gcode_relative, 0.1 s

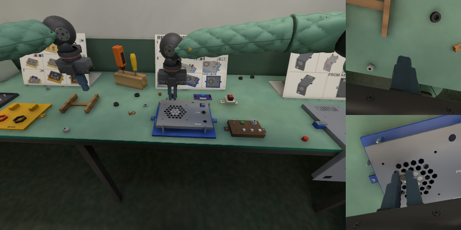R 678 37 102, 0 -1 -100, 0 -100 1, 10. L 659 403 149, 0 0 -100, 0 -100 0, 0. Base. Head 3 41. Camera 145 8 468, 75 4 -66, 5 -100 0

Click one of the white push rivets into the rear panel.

T1 G91 G1 X4.0 Y7.9 Z-8.2 A0.0 B0.0 C0.0 S0.0
T2 G91 G1 X0.0 Y0.0 Z0.0 A0.0 B0.0 C0.0 S0.2
